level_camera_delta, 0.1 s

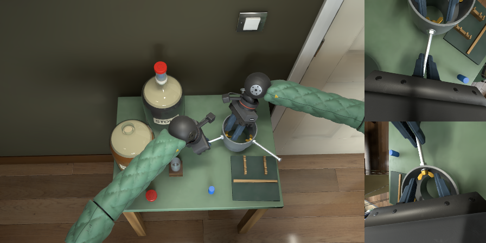R 179 1204 553, -34 82 -45, -33 34 88, 43. L 87 1213 516, 42 89 16, 37 0 -93, 8. Base. Camera 1297, 0 90 44, 100 0 0

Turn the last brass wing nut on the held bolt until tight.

R500494499525496492500 L500500500500500500492 B500500500
